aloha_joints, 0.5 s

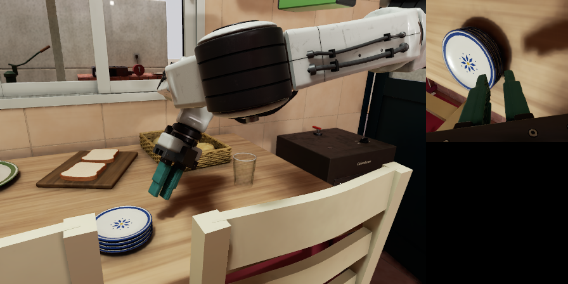R joints -86 83 102 111 -51 -95 154, 671 319 83, 1 51 -86, -1 -86 -51, 21. Torso joints 372. Camera 157 609 386, 72 -62 -31, -65 -76 2
[-1.501, 1.444, 1.787, 1.930, -0.889, -1.657, 2.682, 0.22, 0.372]

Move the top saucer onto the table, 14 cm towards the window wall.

[-1.509, 1.414, 1.825, 1.842, -0.846, -1.580, 2.733, 0.22, 0.372]
